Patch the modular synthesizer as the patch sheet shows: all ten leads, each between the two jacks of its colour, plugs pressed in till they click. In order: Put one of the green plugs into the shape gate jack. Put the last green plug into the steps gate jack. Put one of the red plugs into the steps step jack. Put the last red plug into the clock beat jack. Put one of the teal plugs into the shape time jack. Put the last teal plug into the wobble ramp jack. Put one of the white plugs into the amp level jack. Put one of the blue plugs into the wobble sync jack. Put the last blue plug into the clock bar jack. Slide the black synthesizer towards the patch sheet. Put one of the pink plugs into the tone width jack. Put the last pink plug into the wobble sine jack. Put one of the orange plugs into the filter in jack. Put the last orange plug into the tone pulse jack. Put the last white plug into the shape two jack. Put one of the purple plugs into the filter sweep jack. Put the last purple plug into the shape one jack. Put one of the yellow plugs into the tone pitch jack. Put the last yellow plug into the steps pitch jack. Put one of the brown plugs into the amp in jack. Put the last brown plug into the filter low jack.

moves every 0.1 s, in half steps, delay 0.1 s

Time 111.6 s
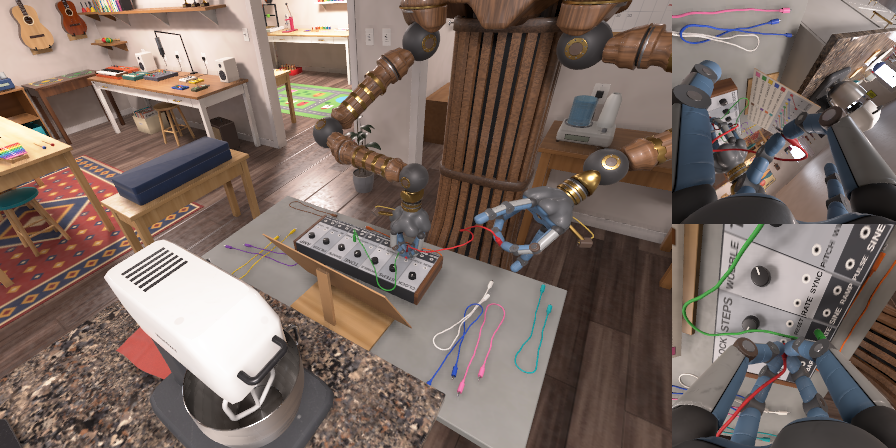C536 R541697470497600502589502545005t500488677i513501678m500512678r489500678e482620553 L586646413421557480524500403003t500512663i617500676m500489663r383500676e737562431

R497504504
R497504504
Rt500530478i457499463m500457463r541500464
Rt500533474i453499457m500453457r545500458
Rt500536471i450499451m500450451r548500453
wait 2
R499506503
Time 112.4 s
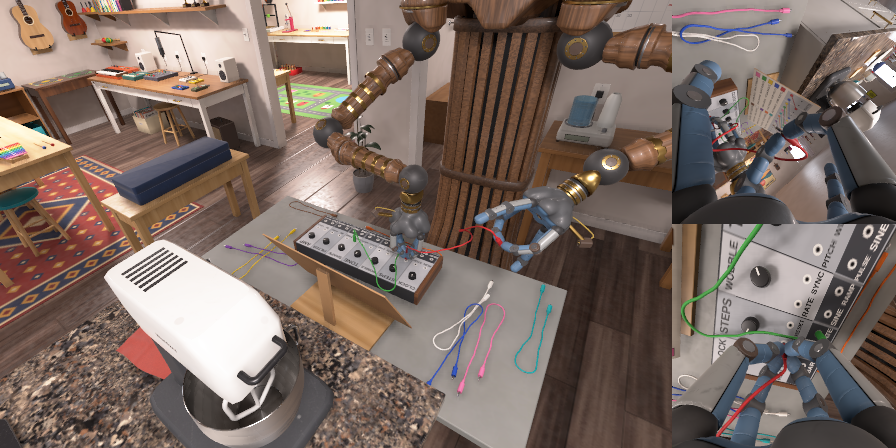C536 R541698470497600502589502545004t500489677i513501678m500512678r489500677e482621553 L586646413421557480524500403003t500512663i617500676m500489663r383500676e737562431

R499510503
R500514504
R500514504
R500516504
R500518504
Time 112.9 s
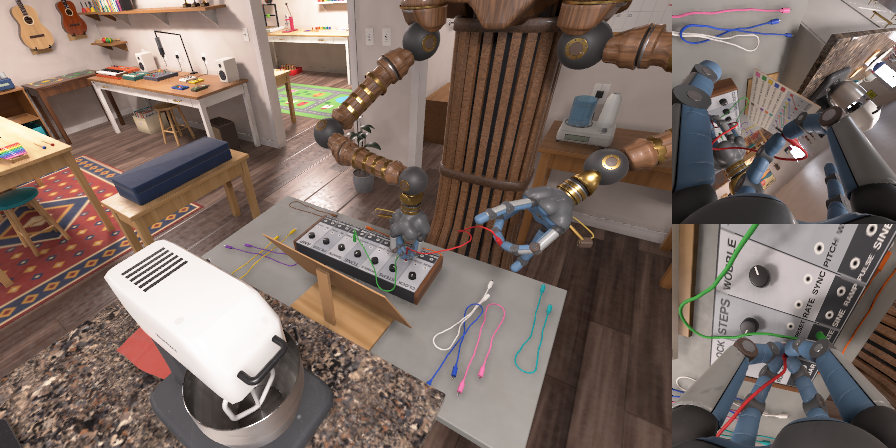C536 R541699470497600502589502545004t500489677i513501678m500512678r489500677e482622553 L586646413421557480524500403003t500512663i617500676m500489663r383500676e736562431

hold
hold
R500506504
R500502504
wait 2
L500498504
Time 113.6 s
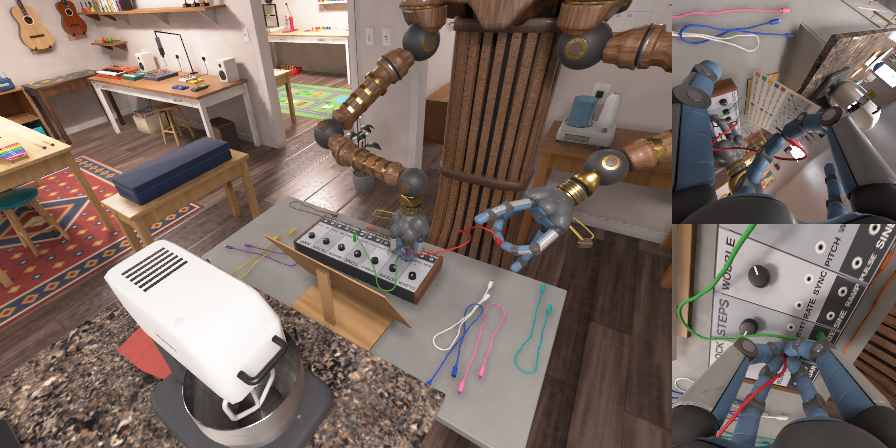C536 R541700470497600502589502545004t500488677i513501678m500512678r489500677e482622553 L586646413421557480524500403003t500512663i617500676m500489663r383500676e736562431

hold
R499498503
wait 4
Rt500531475i455499458m500455458r543500459
R500500504t500511489i478499481m500478481r520500482
Rt500485499i510499497m500511497r488500498
Rt500477501i523500501m500524501r476500501
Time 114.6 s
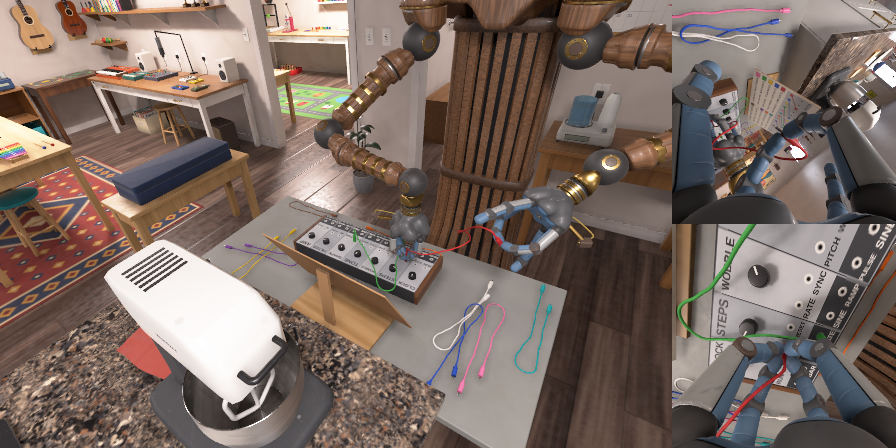C536 R541701470497600502589502545007t500486675i514500676m500513675r487499675e482622554 L586646413421557480524500403003t500512663i617500676m500489663r383500676e737562431

R501496502t500475503i526500503m500527503r473501503
Rt500485503i525500504m500520504r480501504
Rt500496501i518500502m500507502r493500502
Rm500500501r500500501 Lt500477478i499500501m499535460r502500501
Rt500502500i506501501
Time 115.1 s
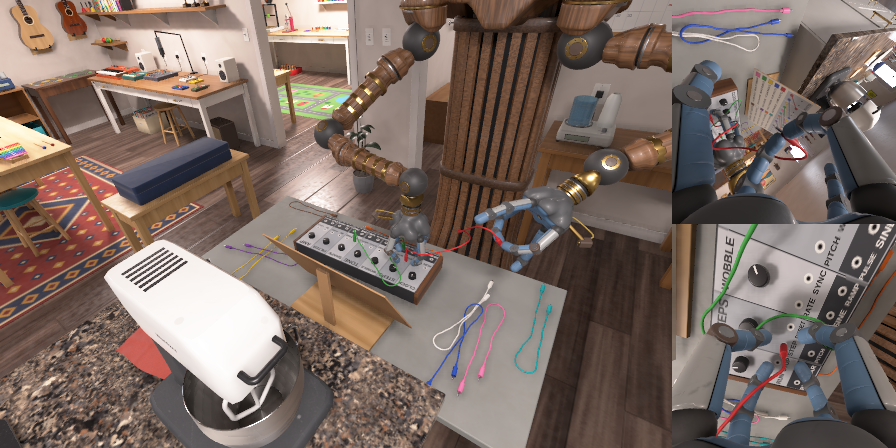C536 R541700470497600502589502545054t500463679i543500679m500537679r463500679e482622553 L586646413421557480524500403003t500512663i617500676m500489663r383500676e737562431

Ri502501501
Ri499500501
Ri497500501
Ri496500501
R499498503i496500500
R499496503i496500500
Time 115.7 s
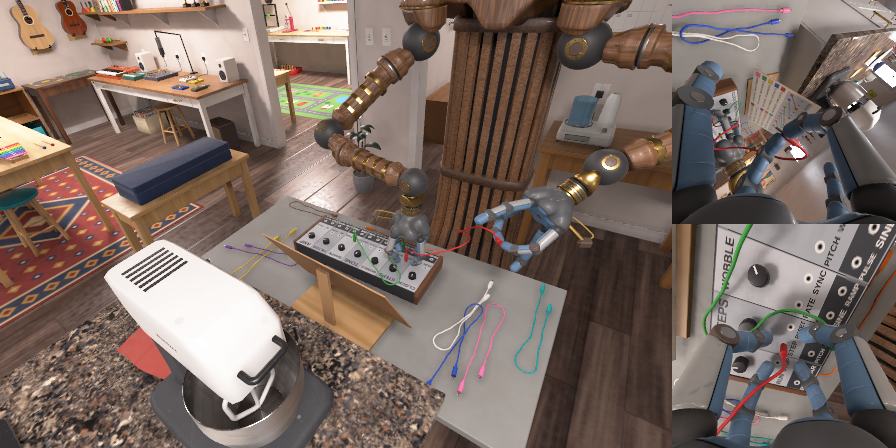C536 R541700470497600502589502545052t500464679i540500680m500536679r464500679e482622553 L586646413421557480524500403003t500512663i616500677m500489663r385500677e737562431

R499494503i496500499
R499490503i496500499 L499498503
R499482503
R501460502i498500500
R501430502
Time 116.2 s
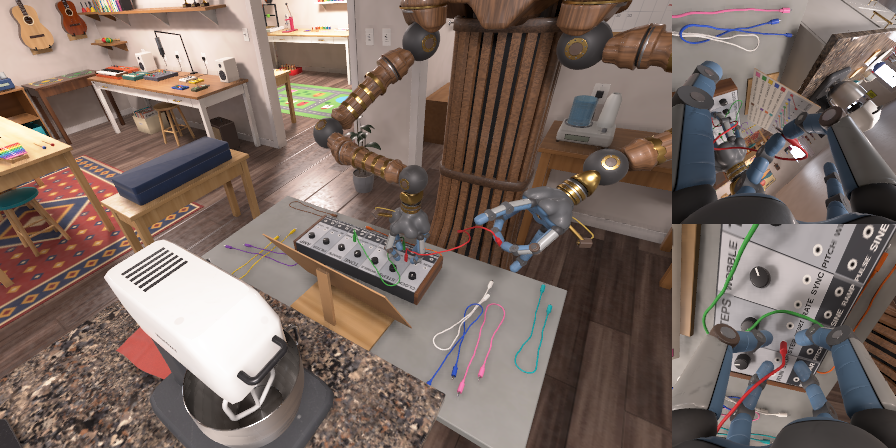C536 R541695470497600502589502545052t500464679i535500679m500536679r464500679e481620553 L586646413421557480524500403003t500512663i616500677m500489663r385500677e737562431

R500404500500504496500
R500392496502514490500i501500500
R500390487505524487500
R505392473505528484500
R508394462506530481500e502472459 L499498503
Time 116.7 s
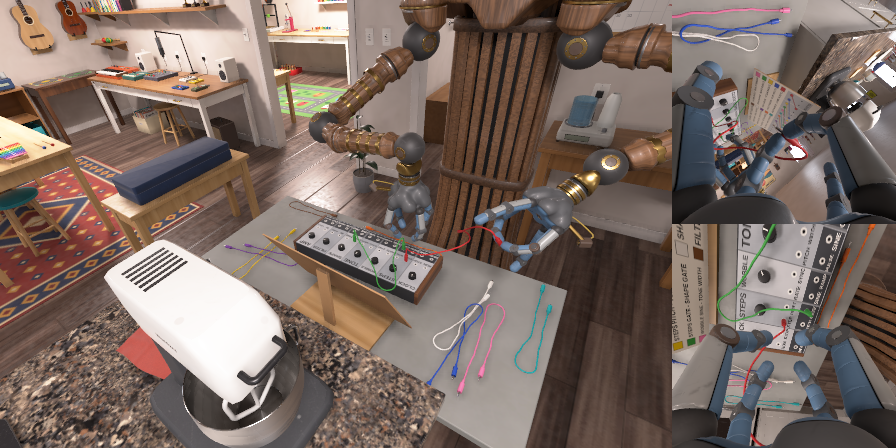C536 R542667467506600504595493531052t500464679i536500679m500536679r464500679e479613549 L586646413421557480524500403003t500512663i616500677m500489663r385500677e737562431

R512398452508532480500e506466448
R513402445509532482500
R516406438509530482500
R516410434511530481500
R517414431512532483500
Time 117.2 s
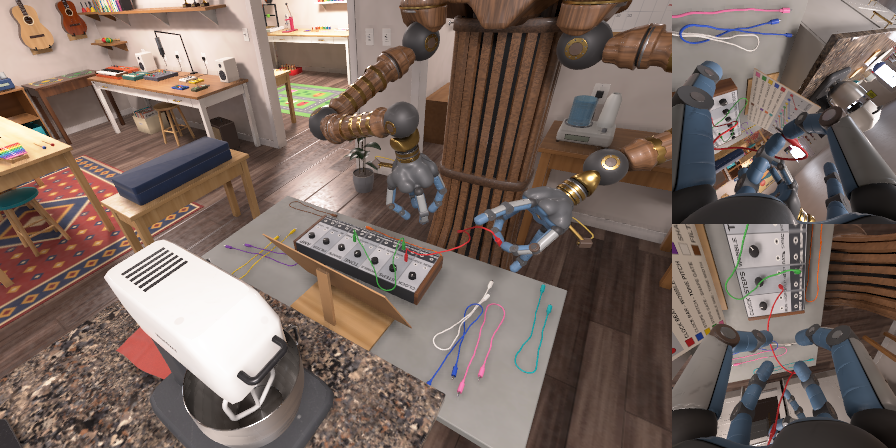C536 R546640451525597508597475501052t500464679i536500679m500536679r464500679e482604533 L586646413421557480524500403003t500512663i616500677m500489663r385500677e737562431

R520418428513532482500e525452429
R522420422513530482500
R522426418514528484500e528428430
R524432417514528484500e520400437
R524438412514530484500e532410435
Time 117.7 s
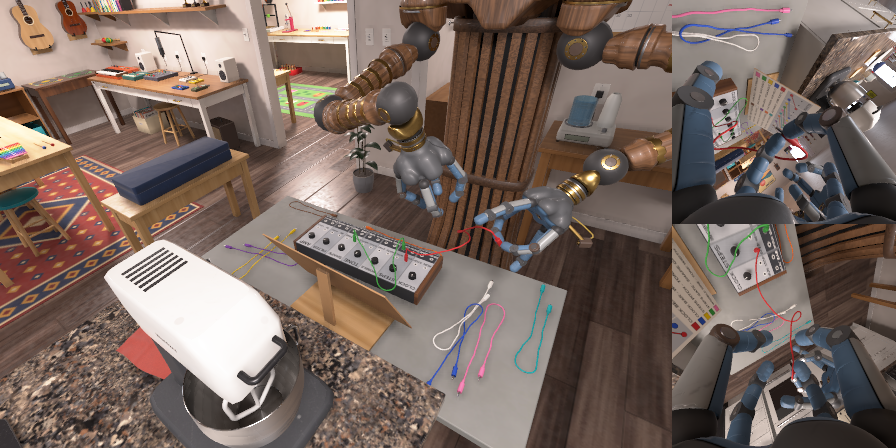C536 R553619429542590513588463470052t500464679i536500679m500536679r464500679e489585514 L586646413421557480524500403003t500512663i616500677m500489663r385500677e737562431

R524444408514530484500e556438428
R532462415515526486500e567462433
R541488430514522488500e569480441
R540510455509516491500
R526522485
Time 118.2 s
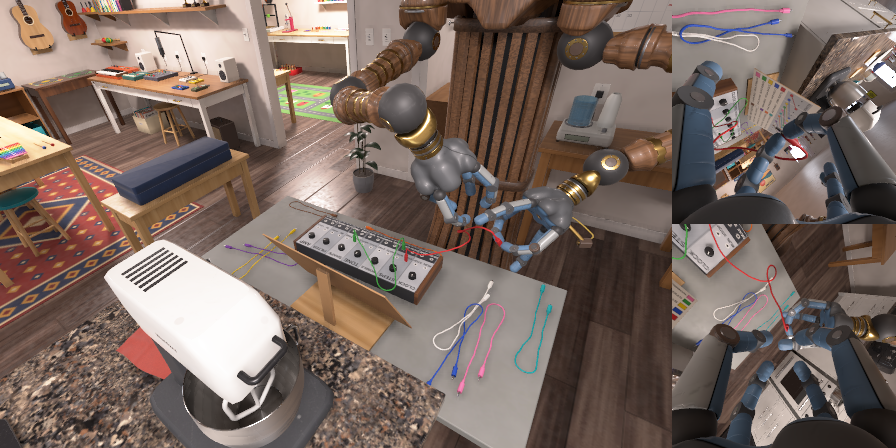C536 R563611407556582515574460446052t500464679i536500679m500536679r464500679e504575498 L586646412421557480524500403003t500512663i616500677m500489663r385500677e737562431

R521534507
R529544514
R543558514
R553570516e513542500
R555574515e514542502
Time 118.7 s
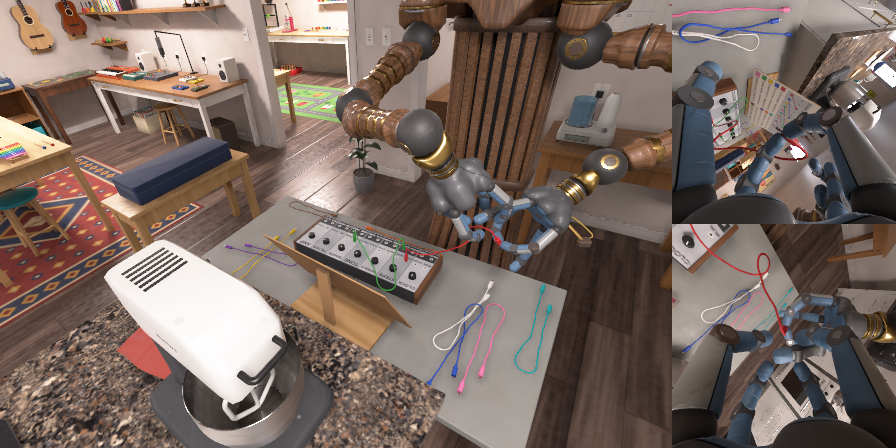C536 R573626410556582514573459446052t500464679i536500679m500536679r464500679e506585500 L586646413421557480524500403003t500512663i616500677m500489663r385500677e737562431

R547568514e518542500
R537554515e514534502
R526538512
R515522508
hold
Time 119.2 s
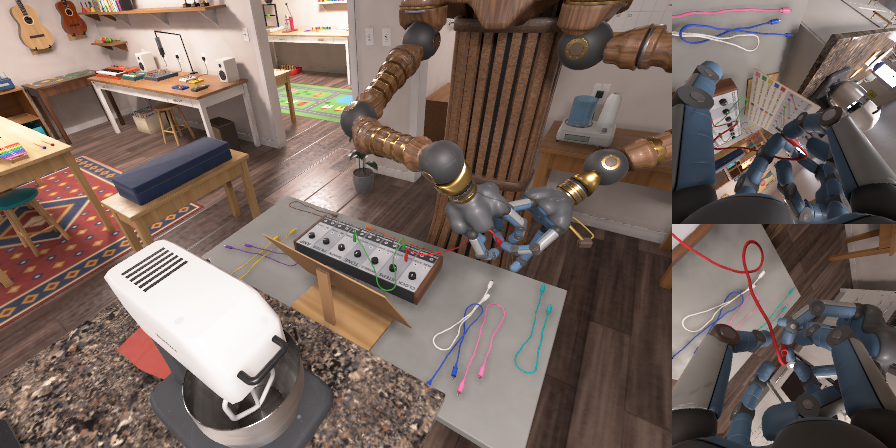C536 R582639412556582514573459446052t500464679i536500679m500536679r464500679e508593501 L586646413421557480524500403003t500512663i616500677m500489663r385500677e736562431

hold
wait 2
Rt500505500i495500500m500494500r505500500
hold
Ri495500500r506500500
Rt500505500i494500500m500494500r506500500
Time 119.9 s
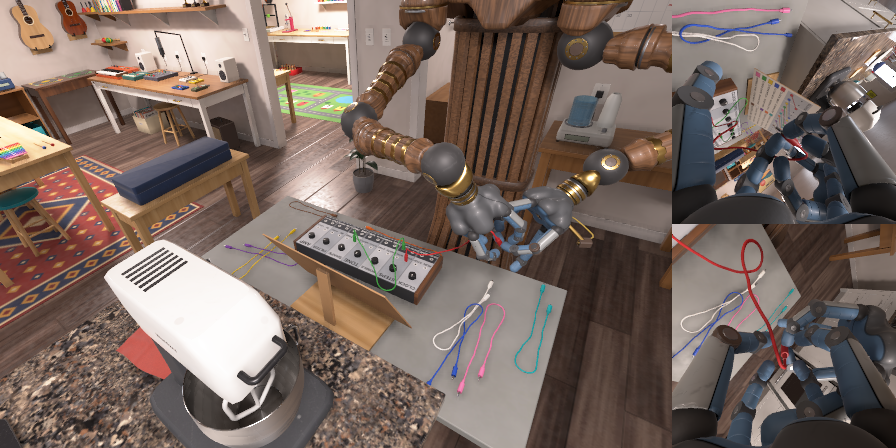C536 R582640412556582514573459446043t500469679i532500679m500531679r468500679e508593501 L586646413421557480524500403003t500512663i616500677m500489663r385500677e736562431

Ri495500500m500494500r506500500
Rt500505500i494500500m500494500r506500500
Rt500505500i494500499m500494499r506500499
Rt500505500i494500499m500494499r506500499
Rt500505500i494500500m500494500r506500500
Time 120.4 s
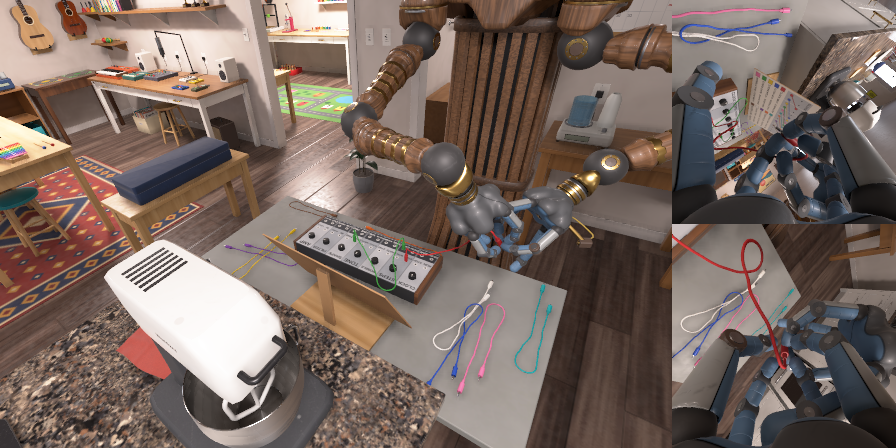C536 R582640412556582514573459446029t500475679i524500679m500524679r476500679e508593501 L586646413421557480524500403003t500512663i616500677m500489663r385500677e736562431

Rt500505500m500495500
Rt500505500i495500500m500495500r505500500
Rt500505500i494500500m500494500r506500500
Rt500505500i494500500m500495500r506500500
Rt500505500i494500500m500494500r506500500
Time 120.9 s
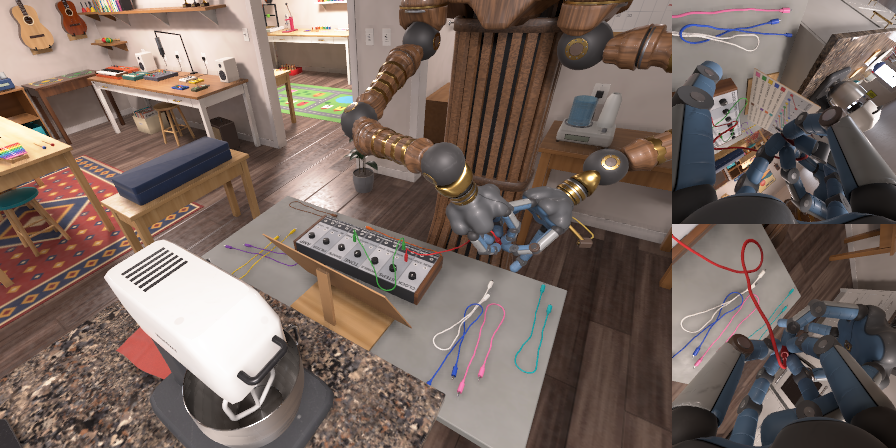C536 R582640412556582514573459446014t500483679i517500679m500516679r483500679e508593501 L586646413421557480524500403003t500512663i616500677m500489663r385500677e736562431

Rt500505500i494500499m500493499r506500499
Rt500505500i498500499m500498499r501500499
Rt500514491i478500486m500477485r522500486
Rt500527479i459500467m501459466r541500467
Rt500536468i448500449m501447447r552500449
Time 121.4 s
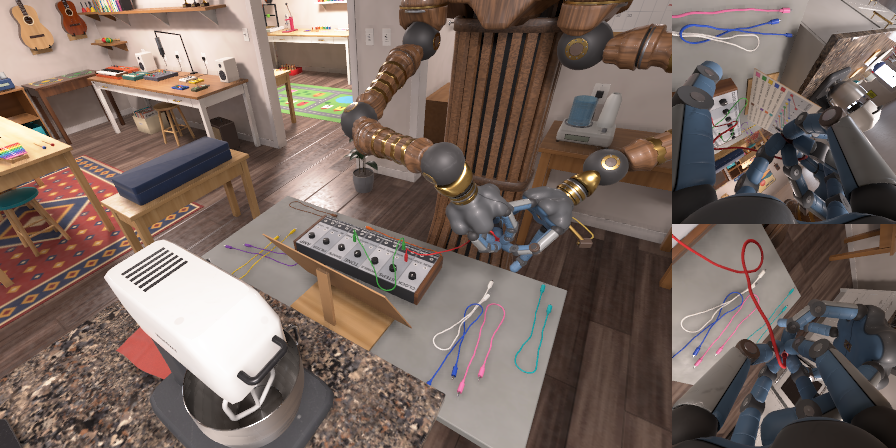C536 R582640412556582514573459446006t500488679i513500679m500514679r487500679e508593501 L586646413421557480524500403003t500512663i616500677m500489663r385500677e736562431

Rm500448449r550500451
Rt500535471i450500451
Rt500534471
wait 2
Lt500505501i494500502m500501496r506500502
Lt500511507m500483509
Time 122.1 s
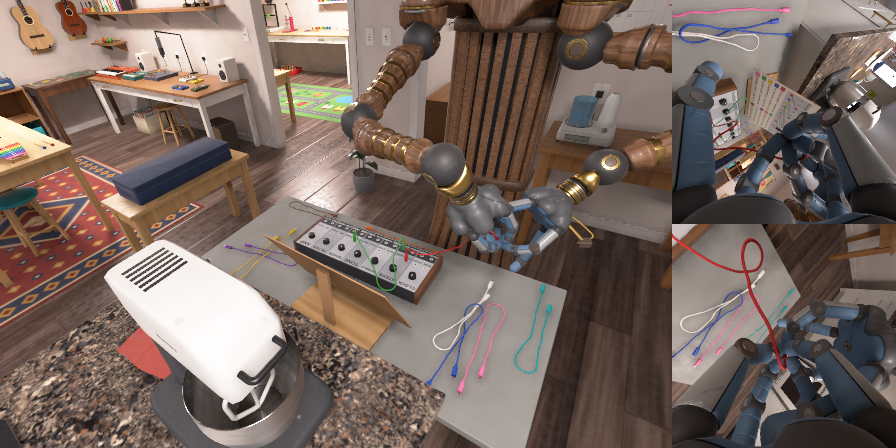C536 R582640412556582514573459446004t500489677i512500678m499513679r488500678e508593501 L586646413420557480524500403003t500512663i615500678m500489663r386500677e736562431

Lt500514507m500481511
Lm501480511
Lt500500502i499500500m500491507
Lt500495501m500500504
Lt500494500m500505502
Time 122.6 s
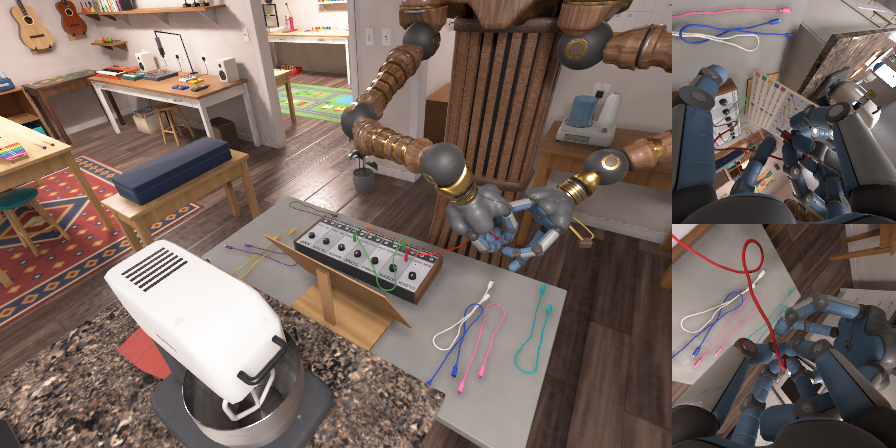C536 R582640412556582514573459446004t500489677i512500678m499513679r488500678e508593501 L586646413421557480524500403033t500522670i609500679m500469676r390500679e737562431

Lt500498501m500504502
Lt500502504m500501503
Lt500505506m500500502
Lt500506506m500500501
Lt500505505
R496498502 L504498504t500502499i530500484m500501490r471500485
R479498499 L525496510t500504488i535500479m500493487r465500479
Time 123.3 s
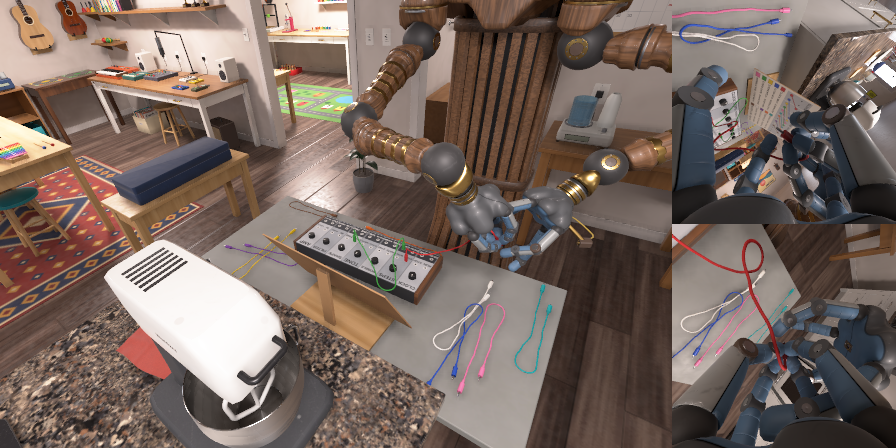C536 R582640412556582514573459446004t500489677i512500678m499513679r488500678e508593501 L586646413421557480524500403034t500526678i610500679m500473678r390500679e737562431

R459498494 L551492517t500505485i530500481m500494487r470500481
R442498491 L573488522t500506489m500494492r488500490
R436498492 L580490523i506500495r494500495
R446500500499498503500 L557500516504500498500t500499497m500500499
R460504513496496504500e484490508 L529514510508496494500t500500499
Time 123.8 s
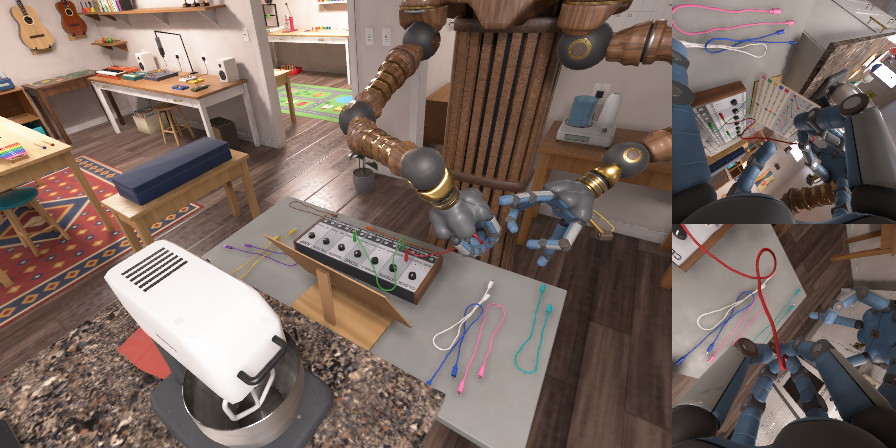C536 R569640409556582514573459446004t500489677i512500678m499513679r488500678e506591502 L602644417421557480524500403044t500531664i645500658m500468663r355500658e750554444

R446512527489490510500 L522532505514492484500
R426518539487484513500 L532546506520490477500t500501501
R414522552486482516500 L542554508522486473500
R417524561485480519500e444506554 L547556510522484473500
R436532579485478519500e441510565 L550556511522482471500
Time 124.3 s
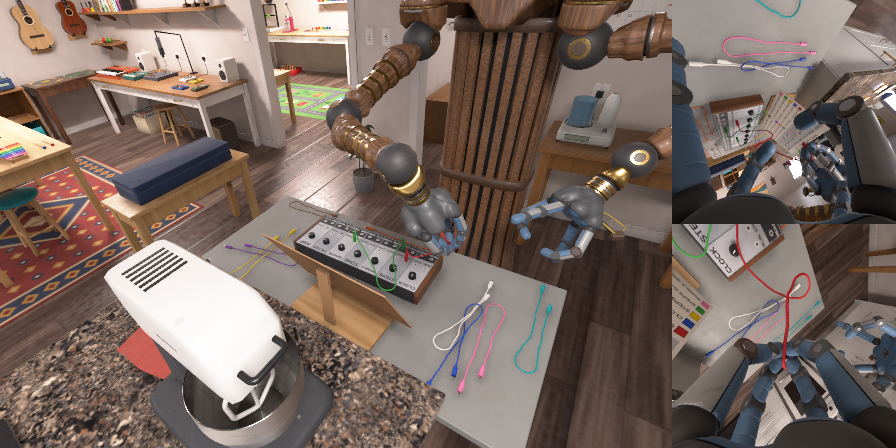C536 R550645418544589510584463460004t500489677i512500678m499513679r488500678e492593514 L612656418434573484535511407044t500532663i646500657m500468663r354500657e741541437

R463538592487476518500e448522570 L550558511521482470500
R495544598489476519500e460528564 L549558509521480470500
R522544598489478519500e470526557 L548558507520480468500e434478457
R541544596489476519500e480524546 L548560507518480469500e450506462
R551542593492476520500e489520532 L547562510517478467500e467534469
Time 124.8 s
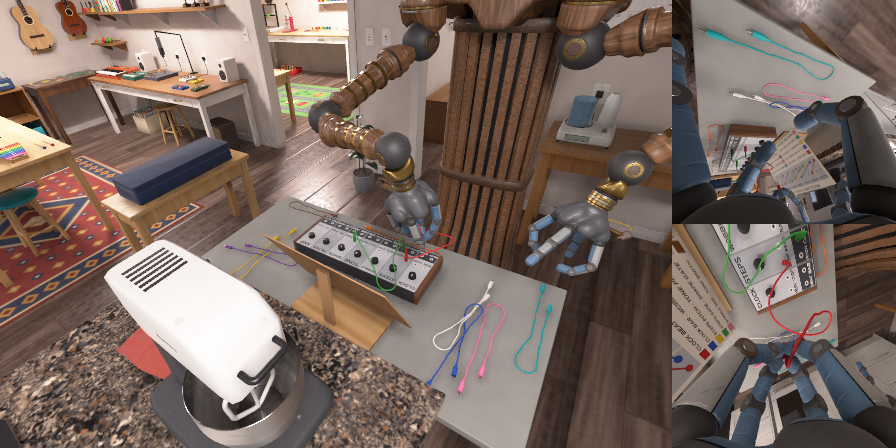C536 R546657443526596505596475484004t500489677i512500678m499513679r488500678e480600533 L627673420459591490556516418044t500532663i646500657m500468663r354500657e729536428

R556546591492476520500e496518520 L543564510515478468500e480560474
R554552587494476519500e500518513 L538566510514478469500e487578478
R551562580494476519500e508518503 L533570508513478467500e485596478
R544572570495478518500 L526572507511478468500e481604480
R528582547498482514500 L514570506507482474500e478604487
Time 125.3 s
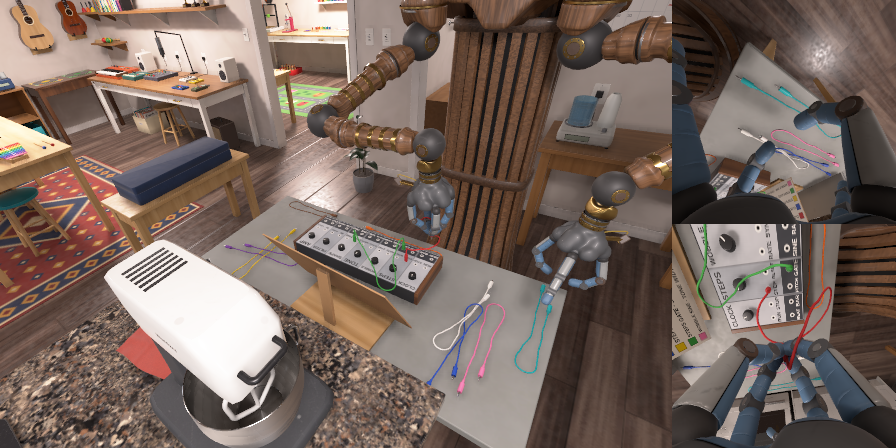C536 R560673466506600501599494508004t500490676i511498678m499514679r490496677e480605537 L639693422489599498575507435044t500532663i646500657m500468663r354500657e726558423

R512584523498488510500 L502566504505488482500e485604496
R502564508 L499548503500494491500e492572502
R500540504 L500530504498498496500e494540501
R500516504
L499502503
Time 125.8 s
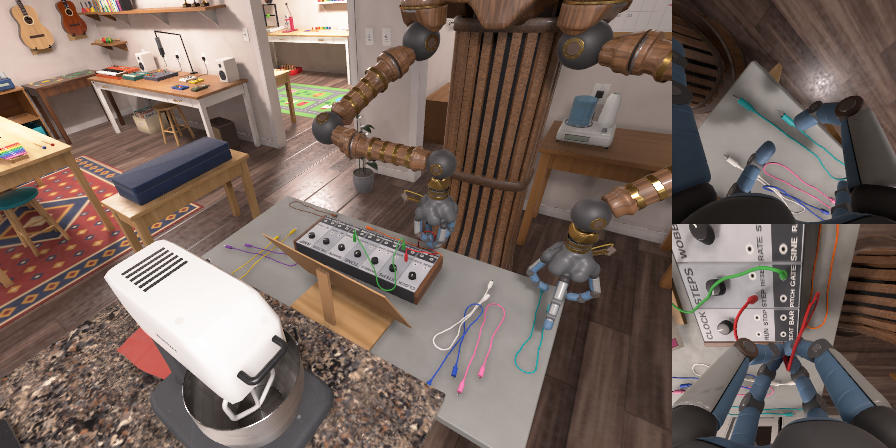C536 R562690471500600500599500515004t500490676i511498678m499514679r490495677e483611538 L641707423500600500581500441043t500532663i646500657m500468663r354500657e725574423

hold
hold
hold
hold
R497512499506500495500
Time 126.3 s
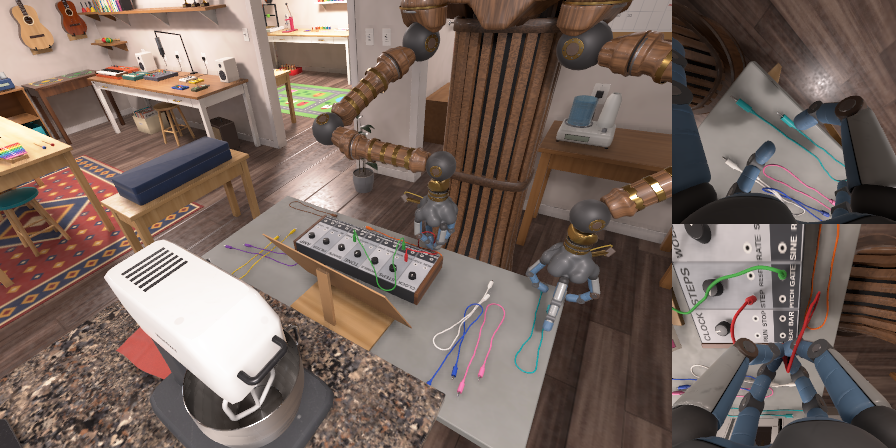C536 R562690471500600500599500515004t500490676i511498677m498514679r489496678e483611538 L641707423500600500581500441043t500532663i646500657m500468663r354500657e725574424

R495524498511500490500
R494524501509500491500
R496518502505500493500 L499498503
R501512502
R501508502
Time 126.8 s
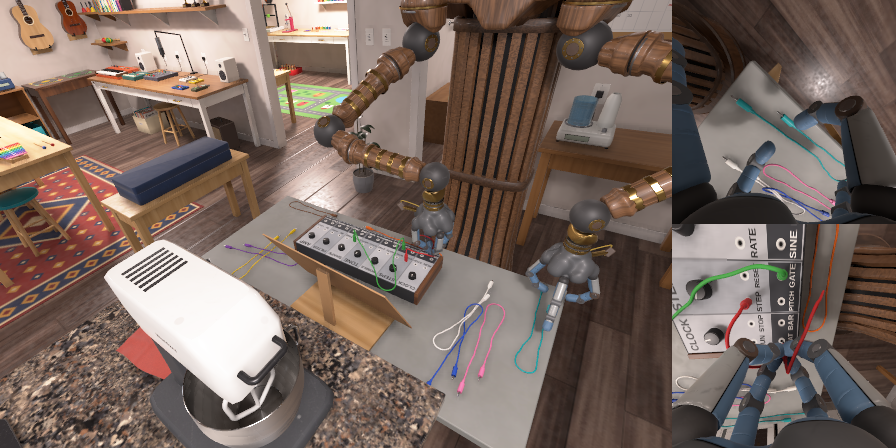C536 R562696470507599507599492515004t500490676i511498677m498514679r489496678e484614539 L641707423500600500581500441043t500532663i646500657m500468663r354500657e725574424

R501504502
R500504500
R500504500
R499504503
R500504504
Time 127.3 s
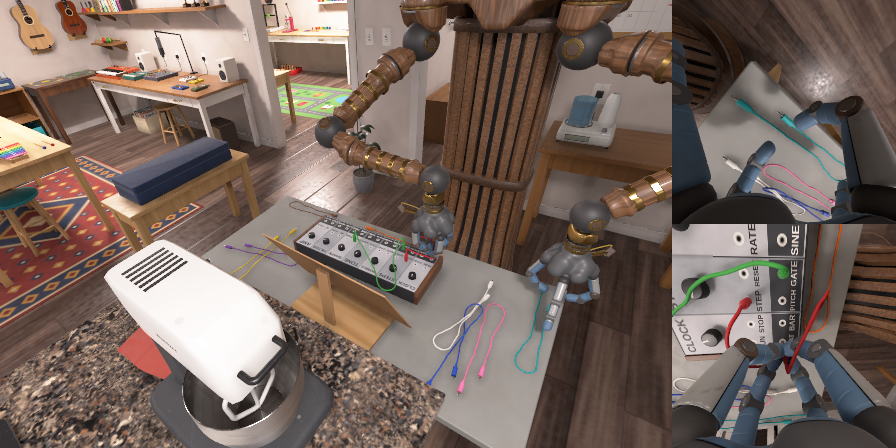C536 R562697470507600507599492515004t500490676i511498677m498514679r489496678e484614539 L641707423500600500581500441043t500532663i646500657m500468663r354500657e725574424

R500504504
hold
R500502504
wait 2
R499506503
R499512503
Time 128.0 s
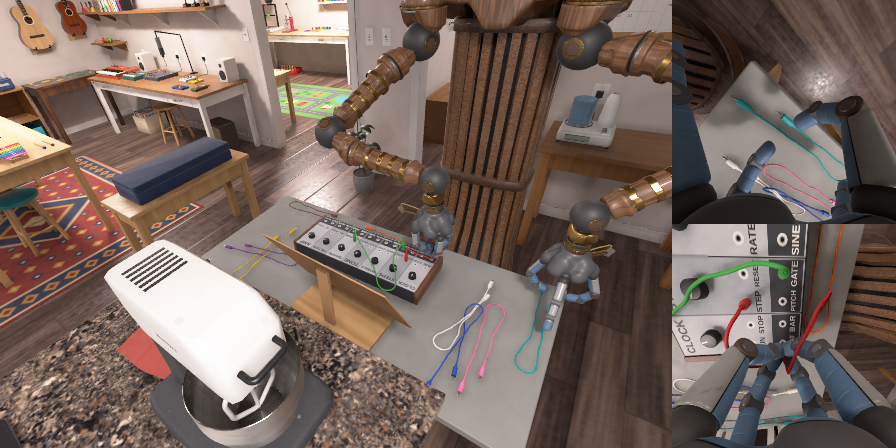C536 R562698470507600507599492515004t500490676i510498677m498514679r489496678e485615539 L641707423500600500581500441043t500532663i646500657m500468663r354500657e725574424

R500514504
R500514504
R499518503
R501520502
R502520504
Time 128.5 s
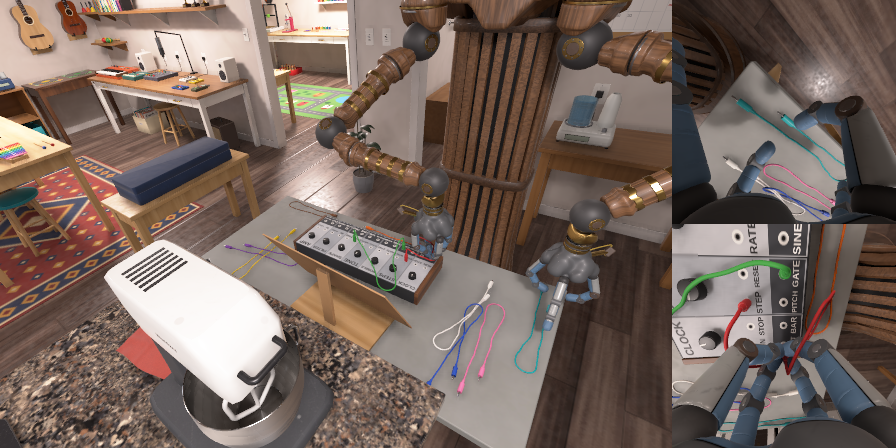C536 R562699470507600507599492515004t500491676i511499677m498514679r490495677e485616539 L641707423500600500581500441043t500532663i646500657m500468663r354500657e725574423

hold
R502514504
R502504504
hold
hold
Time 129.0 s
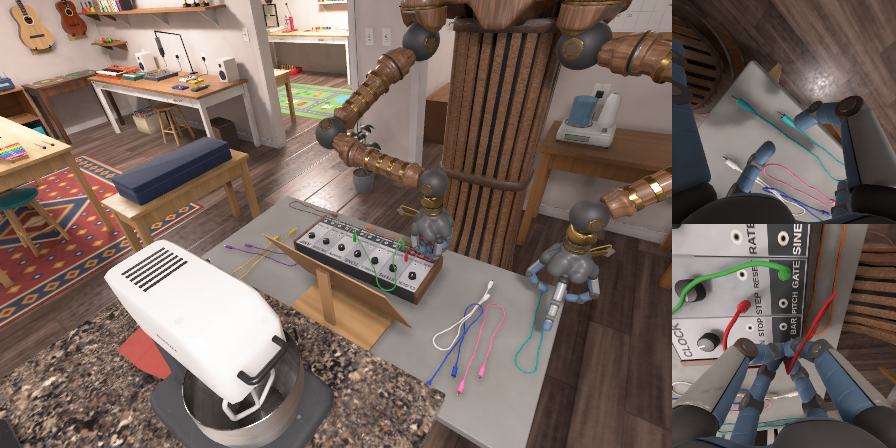C536 R561700470507600507599492515004t500491676i510498677m498514679r489496678e485616540 L641707423500600500581500441043t500532663i646500657m500468663r354500657e725574423

L499518503500502500500t500494500m500506500
L497538504500504500500t500488500m500511500
L497544504t500488500m500512500
L499540503500502500500t500494496i498500502m500510494r503500502e498546510
L501526502t500499500i501500500m500502500r501500500e508544516
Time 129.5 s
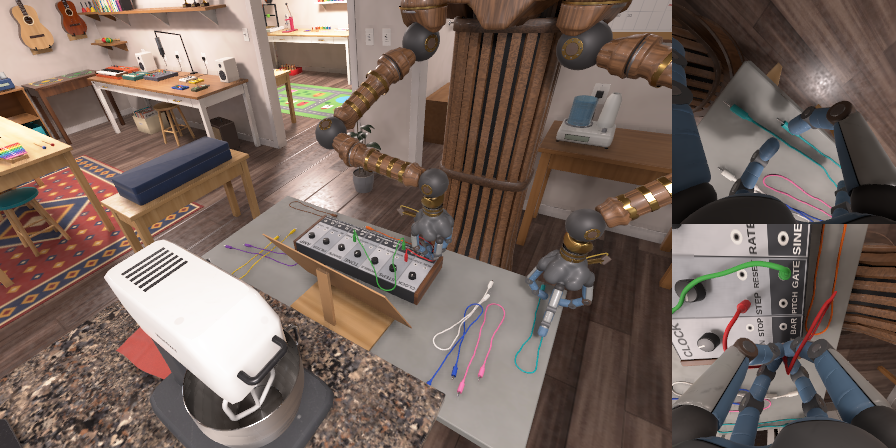C536 R561700470507600507599492515004t500491676i510498677m498514679r489496678e485616540 L641716423500600501579500439020t500520662i645500658m500480662r355500658e723582424

L500510504t500497498i500500501m500505497r501500500e509530513
L499510503t500488494i495500504m500516490r503500503e504524509
L498514501t500500501i499500500m500500501r498500499e497518504
L500512500t500494496i499500501m500510494r501500502
L499508503t500506505i508500493m500492507r498500498
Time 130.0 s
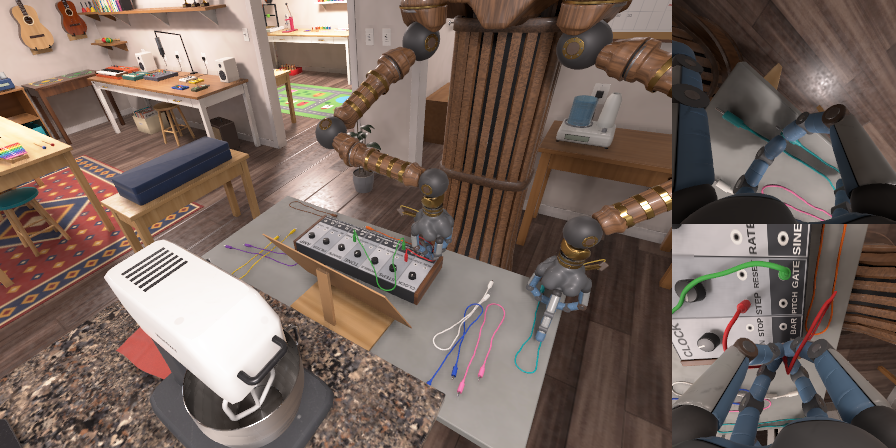C536 R561700470507600507599492515004t500491676i510498677m498514679r489496678e485616540 L641720423500600501579500439008t500515660i640500663m500488658r355500658e725588427

Lr499500499
Li504500496m500491507
Lm500495503
L501498502m500498501
hold
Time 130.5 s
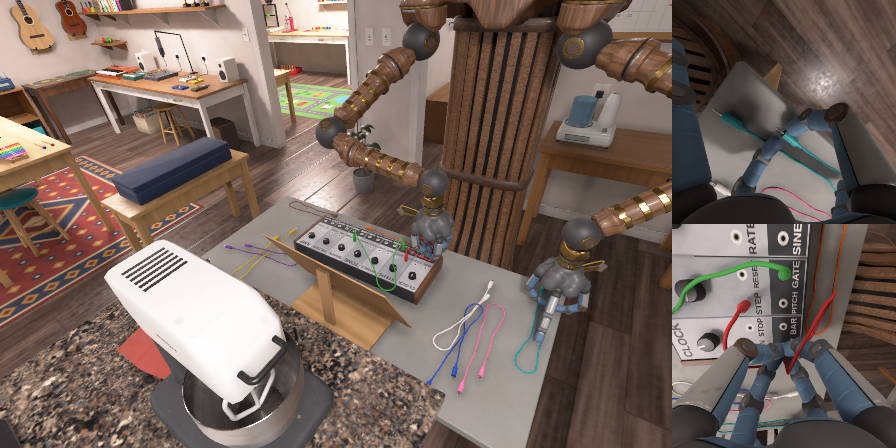C536 R561700470507600507599492515004t500491676i510498677m498514679r489496678e485616540 L641720423500600500579500439017t500518663i646500657m500481663r354500658e725588427

hold
L501498502
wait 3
Lt500495500m500506500
hold
Lt500495500
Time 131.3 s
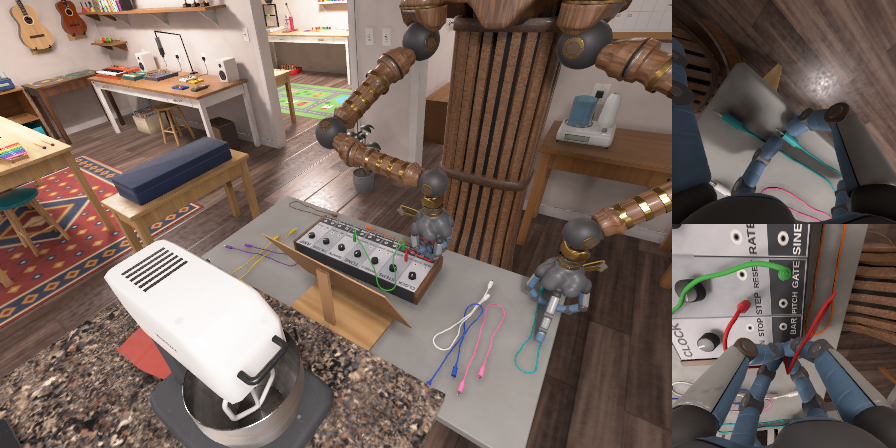C536 R561700470507600507599492515004t500491676i510498677m498514679r489496678e485616540 L641720423500600500579500439013t500516663i646500657m500483664r354500658e725588427

Lt500495500m500506499
Lt500497500m500501500
Lt500498498i499500501m500504497r501500501
Lt500497496i494500505m500507494r506500505
Lt500496495i493500506m500509492r507500506
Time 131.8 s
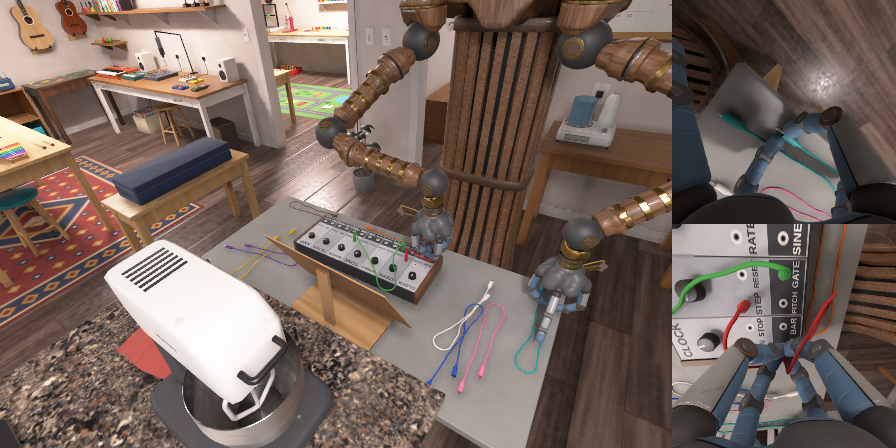C536 R561700470507600507599492515004t500491676i510498677m498514679r489496678e485616540 L641720423500600500579500439006t500512663i646500658m500487664r355500658e725588427

Lt500497498i492500506m500506496r508500506
Lt500497498i492500506m500505497r508500506
Li492500506m500505496r508500506
Lt500496497i492500505m500507495r508500505
Lt500495496i492500505m500508494r508500505
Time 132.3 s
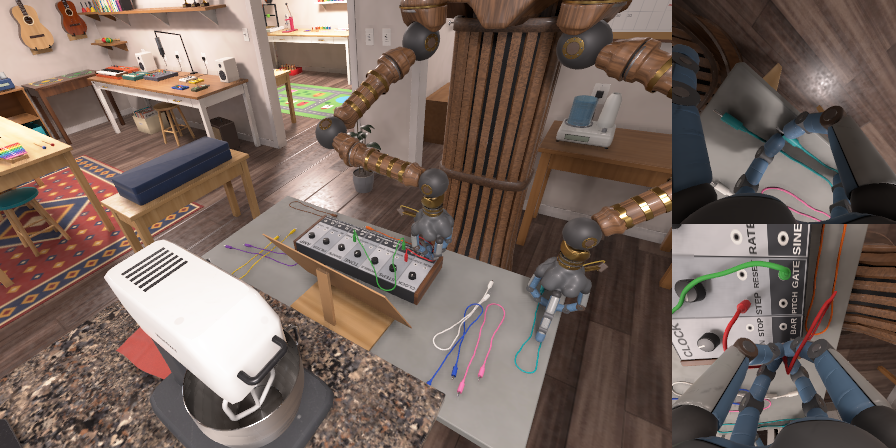C536 R561700470507600507599492515004t500491676i510498677m498514679r489496678e485616540 L641720423500600500579500439005t500512663i634500667m500488663r364500665e725588427

Li492500505r508500505
Li492500505r508500505
R499498503 Li492500505r508500505
Li491500504r508500505
hold
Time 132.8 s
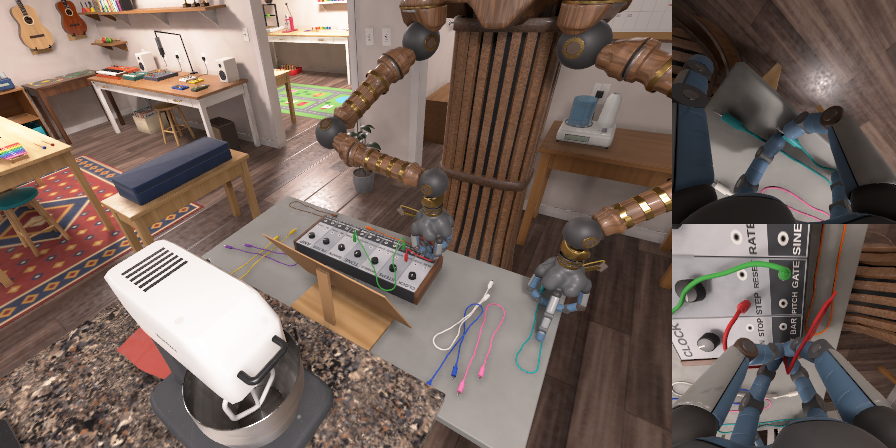C536 R561700470507600507599492515004t500491676i510498677m498514679r489496678e485616540 L641720423499600500579500439005t500512662i622500674m500488662r367500667e725588427

Li495500502r508500505
Rt500532473
R501500502t500527478i458502461m502454457r543504460 L501496502t500491493i505500498m500514489r508500505
R503502501t500505492i484502484m502479481r518504483 L501488502i509500496m500515489r506500504
Rt500481501i515502499m502511497r486504499 L501474502t500490492i511500495m500516488r503500502
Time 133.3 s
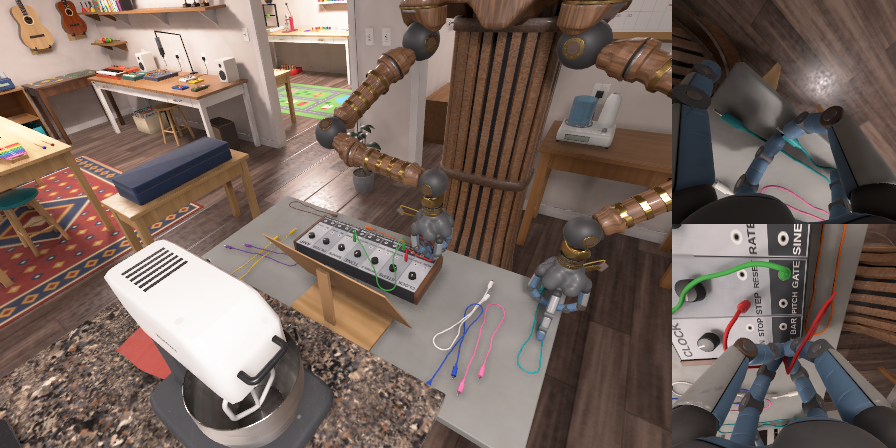C536 R562700470507600507599492515005t500490675i511498677m498514678r488496677e485616540 L641719423499600500579500439005t500512662i620500675m500488662r372500671e725587427

Rt500475503i525502502m502522500r476504502 L499458503500502500500i509500495m500516487r499500499
R501494502t500473506i528502504m502525503r472505505 L495448503497506508500t500489491m500517486r497500498
R499492503t500487503i519501504m501518503r480502504 L489446501495510516500i503500498m500518486
R500488504i506500501m500506501r489501501 L482450500495514521500t500488490m500518485
R499482503r495501500 L476456496494518523500
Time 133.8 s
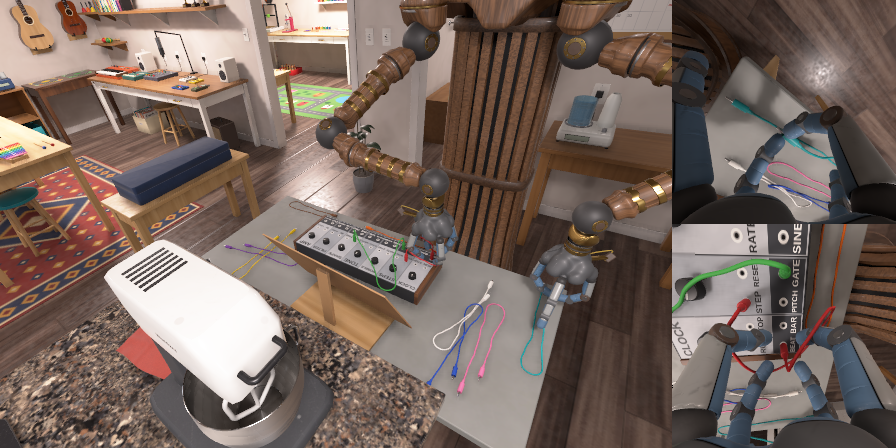C536 R562699470507600507599492515055t500463679i538500679m500537679r462500679e485615539 L638706422489599497574506433005t500512663i629500670m500488663r371500670e733578430

R498458501t500502499i497500499m500497499r501501499 L471458495492518524500t500487490m500520484
R498424501t500509496i488500495m500488495r514500495 L467460496489516523500
R500402496503506496500t500516493i479500490m500479490r525500490 L467462496489516523500t500486489i499500501m500521482r501500501
R501392488504514489500t500498501i502500501m500502501r498500501e486466489 L465462497489516523500
R503394470505522484500r492500504e494470483 L464462495489516523500t500485487i498500501m500522480r502500501
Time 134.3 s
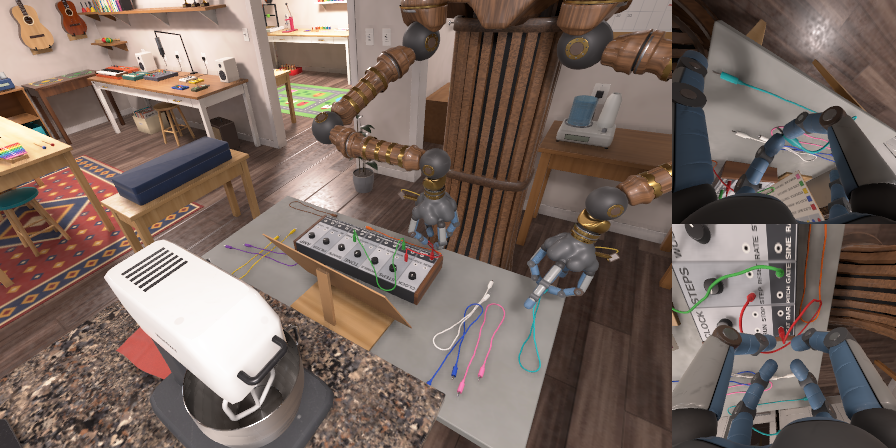C536 R562678468511599507599489510029t500474674i523500673m500523672r477500673e481608538 L629695420467594492560514421004t500512663i629500670m500488663r371500670e740575435

R508402449507526483500e505476471 L464464495487516524500i498500501m500523479r502500501
R510412430509528482500e518478455 L464466495487514522500
R513420418511528481500m500502501e523478448 L464466495487514522500t500484486i498500501m500524478r502500501
R514430411510528479500e530478443 L462466494485514523500m500525477
R515436408511528481500 L462466496485514523500t500483485i498500501m500526476r502500501
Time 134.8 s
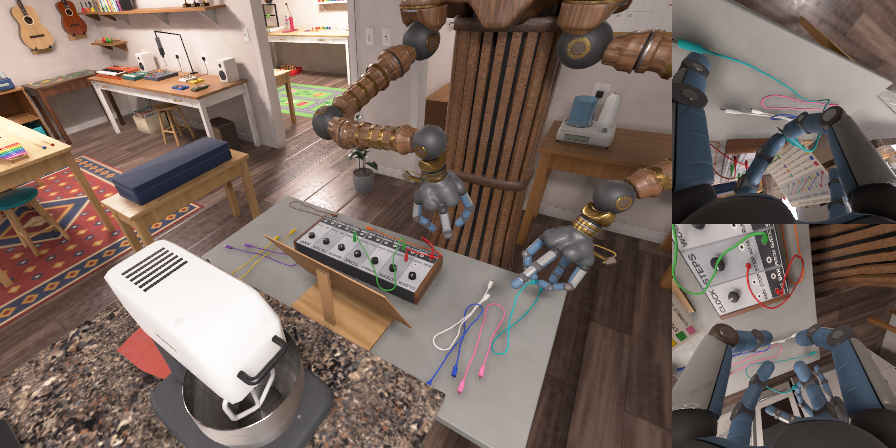C536 R566654448530595511595472483052t500464679i536500678m500536679r465500678e486601526 L618686418447584487544514412004t500512663i626500672m500488663r374500671e745576440

R516440405511526481500 L461466497484514521500
R516444403511526481500 L462466496484512521500t500482484i498500501m500527475r502500501
R518448402513526482500 L462466496482512522500
R521450403513526482500e557462430 L462466496482512522500t500482483i498500501m500528473r502500502
R525462412513524485500 L464468495484510521500
